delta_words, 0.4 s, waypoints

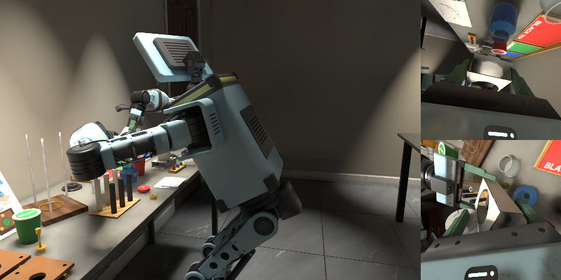R -371 302 1444, -19 80 -57, -32 50 80, 100. L -391 341 1398, 24 50 83, -96 -3 29, 86. Base. Camera 533, 0 21 98, 100 1 0

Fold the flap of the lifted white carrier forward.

R right 19 down 3 near 1 tipnear 2 cw 8 tipright 6 close 1 L left 1 ccw 1 close 6 B500500500
